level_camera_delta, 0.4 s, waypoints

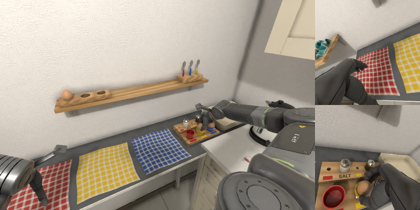R 262 531 669, -20 98 4, 17 0 98, 35, tips 16 19 124, 24 70 125, 6 70 126, -10 42 58, -21 41 53. L -383 465 262, 0 100 0, 75 0 -66, 96, tips 15 12 123, 21 -106 124, 4 -106 125, -13 -107 122, -28 -104 102. Base. Head -49 30. Camera 600, 0 50 87, 100 0 0

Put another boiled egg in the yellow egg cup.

R500500500500500501504t500498500i500502500m500502500r500500500l501500500 L500500500
